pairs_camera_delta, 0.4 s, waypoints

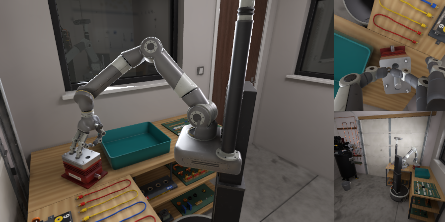R -399 186 1028, 0 94 35, -61 28 -74, 6, tips 0 -16 158, 30 102 173, 0 13 160, -30 102 173. Base. Camera 753, 0 -94 -35

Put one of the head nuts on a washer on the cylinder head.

position x=-39 y=+38 z=-37 rotation rx=-0.2 ry=-13.5 rz=-4.9 grip=-6 thumb thumb_x=+0 thumb_y=+2 thumb_z=-1 index index_x=+0 index_y=+0 index_z=+0 middle middle_x=+0 middle_y=-4 middle_z=-2 ring ring_x=+0 ring_y=+0 ring_z=+0 | base forward=+0 left=+0 turn_left=+0.0
